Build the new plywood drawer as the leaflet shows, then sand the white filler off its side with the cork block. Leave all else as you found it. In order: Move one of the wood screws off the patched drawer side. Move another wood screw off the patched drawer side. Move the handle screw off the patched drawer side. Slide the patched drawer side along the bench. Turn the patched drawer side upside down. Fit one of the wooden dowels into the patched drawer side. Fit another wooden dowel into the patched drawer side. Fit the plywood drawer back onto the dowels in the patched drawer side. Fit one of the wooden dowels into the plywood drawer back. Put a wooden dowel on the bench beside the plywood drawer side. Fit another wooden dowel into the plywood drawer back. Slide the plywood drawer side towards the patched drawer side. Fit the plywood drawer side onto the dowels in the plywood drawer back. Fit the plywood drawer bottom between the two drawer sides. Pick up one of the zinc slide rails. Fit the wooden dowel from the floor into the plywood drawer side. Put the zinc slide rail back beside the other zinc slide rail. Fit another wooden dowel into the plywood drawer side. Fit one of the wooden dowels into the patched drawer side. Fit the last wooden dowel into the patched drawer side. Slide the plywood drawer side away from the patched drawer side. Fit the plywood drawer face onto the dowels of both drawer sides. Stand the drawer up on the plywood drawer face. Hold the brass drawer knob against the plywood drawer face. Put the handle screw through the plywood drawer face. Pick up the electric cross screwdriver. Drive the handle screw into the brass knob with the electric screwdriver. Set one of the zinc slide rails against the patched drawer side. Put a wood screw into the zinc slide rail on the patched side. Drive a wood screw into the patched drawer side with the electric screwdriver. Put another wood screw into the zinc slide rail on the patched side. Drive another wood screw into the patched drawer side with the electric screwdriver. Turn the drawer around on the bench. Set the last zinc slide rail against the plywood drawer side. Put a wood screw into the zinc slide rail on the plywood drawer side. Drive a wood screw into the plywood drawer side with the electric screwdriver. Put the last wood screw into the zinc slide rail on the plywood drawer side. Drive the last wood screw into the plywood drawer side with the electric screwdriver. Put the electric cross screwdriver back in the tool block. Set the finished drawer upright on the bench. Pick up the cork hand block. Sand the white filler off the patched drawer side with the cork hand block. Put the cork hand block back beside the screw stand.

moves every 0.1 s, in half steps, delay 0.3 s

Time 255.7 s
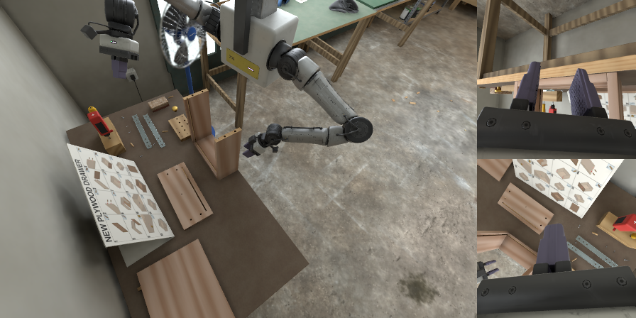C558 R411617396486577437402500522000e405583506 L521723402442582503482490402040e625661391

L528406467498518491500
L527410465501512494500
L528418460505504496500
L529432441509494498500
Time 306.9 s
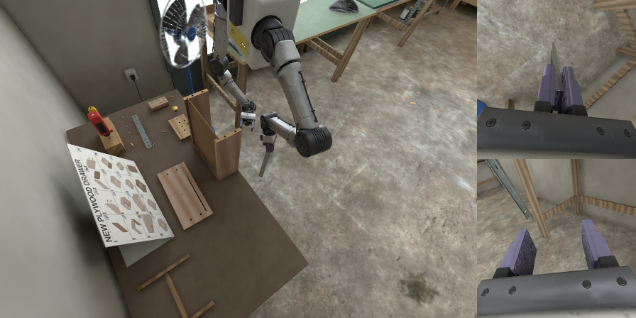C558 R524762472489500401401500511060e479706545 L554741417515593467465474410009e574655369

R500542500e500542500 L500542500e500542500
R500542500e500542500 L500542500e500542500
R500542500e500542500 L500542500e500542500
R500542500e500542500 L500542500e500542500
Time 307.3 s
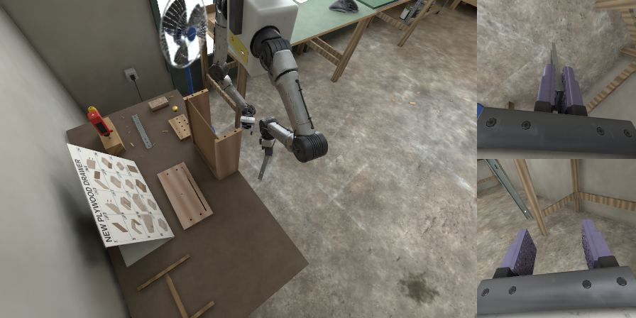C558 R524773472489500401401500511060e478715545 L554751417515593467465474410009e574663369

R500540500e500542500 L500540500e500542500
R500540500e498542501 L500538500e500540500
R500542500e500542500 L500540500e500542500
R500538500e498542501 L500538500e500540500
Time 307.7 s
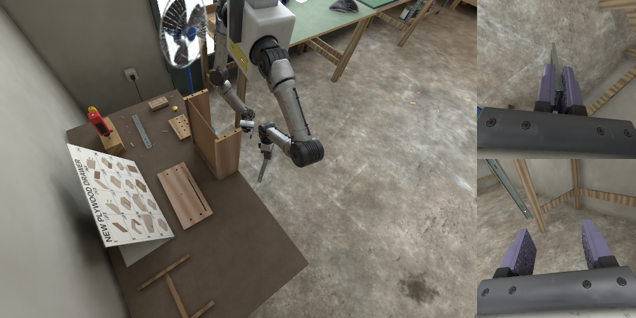C558 R524782472489500401401500511060e479724545 L554760417515593467465474410009e574673369

R500530500e492540503 L500532500e502536499
R499522498e490532503 L500522500e502526496
R499512498e496518501 L499512498
hold
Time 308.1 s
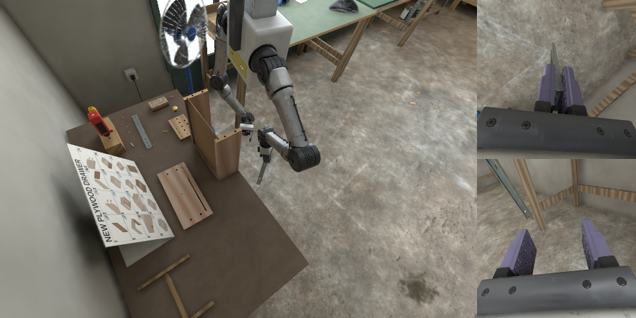C558 R524790472489500401401500511060e478733545 L554769417515593467465474410009e574681369

L500500500
hold
hold
hold
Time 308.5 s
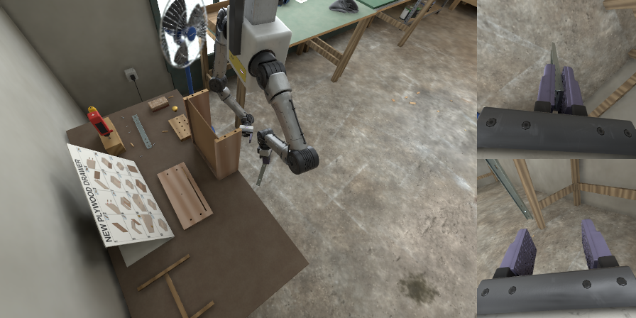C558 R524793471489500401401500511060e477737546 L553771417515593467465474410009e574685369

R500504500 L500502500
R500510500e502510499 L500510500e500508500
R500518500e500520500 L500520500e500518500
R500528500e498530501 L500528500e502528499
R500536500e500538500 L500536500e502536499
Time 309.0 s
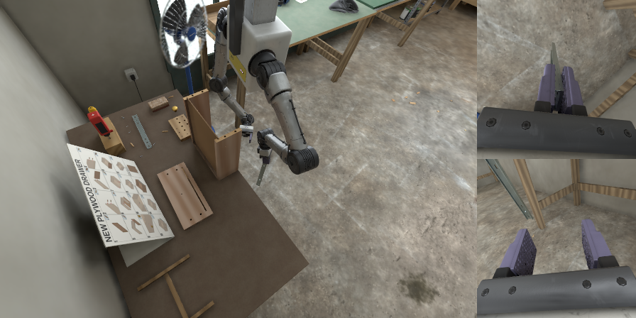C558 R524793471489500401401500511060e477737546 L553772417515593467465474410009e574685369

R500546500e503542498 L500544500e500542500
R500552500e509542496 L500552500e500548503
R500548500e506542498 L500546500e498544501
R500544500e503542500 L500544500e500542500
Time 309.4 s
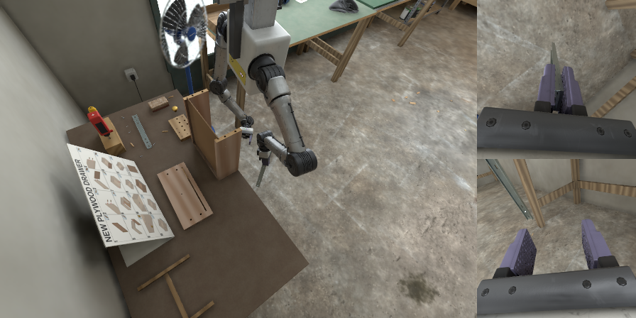C558 R524799471489500401401500511060e477743546 L554778417515593467465474410009e574691369

R500542500e500542500 L500542500e500542500
R500544500e502542499 L500542500e500542500
R500540500e500542500 L500538500e500540500
R500540500e500542500 L500540500e500540500
